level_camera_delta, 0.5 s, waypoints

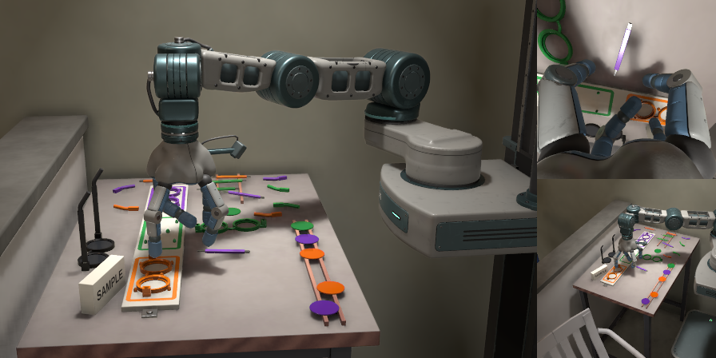R -144 442 1086, -1 100 0, -47 -1 -88, 135, tips 0 -77 157, 48 0 157, 0 77 157, 16 0 130. Base. Camera 494, 0 31 95, 100 0 0

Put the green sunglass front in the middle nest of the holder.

R549494594500571499499t500500500i500500500m500500500r500500500 B501500500
